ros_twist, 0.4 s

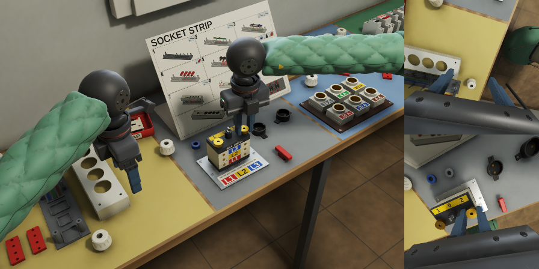R 763 -77 106, 0 0 -100, -11 -99 0, 22. L 714 247 157, 0 0 -100, -99 -11 0, 80. Camera 148 323 747, 68 -31 -67, -46 -89 -5

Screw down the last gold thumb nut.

right_twist: {linear: {x: 0.000, y: 0.000, z: 0.000}, angular: {x: 0.00, y: 0.00, z: -2.11}}
right_gripper: {position: 0.012}
left_twist: {linear: {x: 0.000, y: 0.000, z: 0.000}, angular: {x: 0.00, y: 0.00, z: 0.00}}
left_gripper: {position: 0.080}
